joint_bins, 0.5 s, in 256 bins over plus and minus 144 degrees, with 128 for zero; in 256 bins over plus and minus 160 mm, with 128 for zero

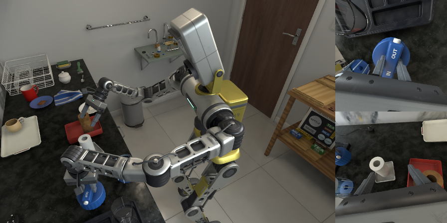R joints 41 31 -15 99 -129 83 -7, 583 -220 176, 62 38 -69, 52 -86 0, 90. L joints 87 15 -86 47 -94 91 109, 597 141 113, 0 0 -100, 97 -23 0, 31. Torso joints 419. Base. Camera 418 653 872, -23 -74 -64, -95 30 -1

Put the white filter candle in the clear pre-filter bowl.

130 126 125 127 131 129 125 209 128 128 128 128 128 128 128 1 127 128 128 128
